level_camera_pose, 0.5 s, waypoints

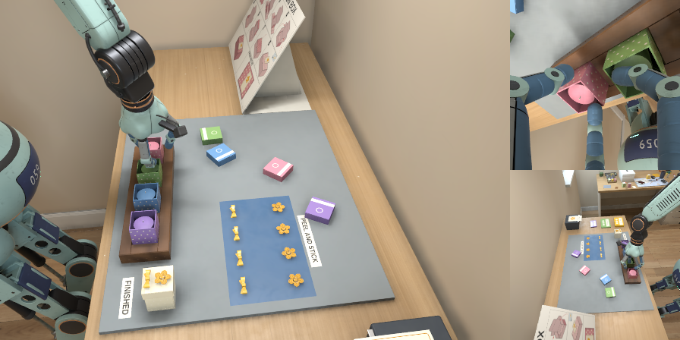R -211 587 736, 1 97 25, -87 13 -48, 46, tips 0 -33 147, 24 14 145, -28 16 147. Base. Camera 673, 1 66 75, 100 -1 0
R447647434501597525413513452046t500500500i500500500m500500500 B500500500

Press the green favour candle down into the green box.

R447643434501597525413513452051t500499500i507505503
